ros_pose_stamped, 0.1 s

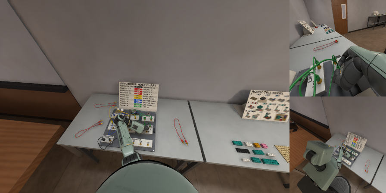R 595 26 48, 53 -42 -74, -62 -78 0, 1, tips 24 42 128, 25 69 131, 8 54 76, -14 51 68. Base. Head 3 44. Camera 109 4 889, 72 4 -69, 5 -100 0
pose: {position: {x: 0.5949, y: 0.0265, z: 0.0480}, orientation: {x: 0.880, y: -0.309, z: 0.341, w: 0.118}}
gripper: {position: 0.0005}
thumb: {thumb_x: 0.0237, thumb_y: 0.0417, thumb_z: 0.1276}
index: {index_x: 0.0247, index_y: 0.0689, index_z: 0.1305}
middle: {middle_x: 0.0079, middle_y: 0.0537, middle_z: 0.0759}
ring: {ring_x: -0.0135, ring_y: 0.0513, ring_z: 0.0675}
base: {forward: 0.0000, left: 0.0000, turn_left: 0.000}
head: {pan: 0.053, tilt: 0.769}

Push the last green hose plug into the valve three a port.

pose: {position: {x: 0.5958, y: 0.0266, z: 0.0418}, orientation: {x: 0.882, y: -0.309, z: 0.337, w: 0.118}}
gripper: {position: 0.0000}
thumb: {thumb_x: 0.0247, thumb_y: 0.0507, thumb_z: 0.1236}
index: {index_x: 0.0267, index_y: 0.0589, index_z: 0.1255}
middle: {middle_x: 0.0079, middle_y: 0.0535, middle_z: 0.0761}
ring: {ring_x: -0.0135, ring_y: 0.0514, ring_z: 0.0674}
base: {forward: 0.0001, left: 0.0000, turn_left: 0.000}
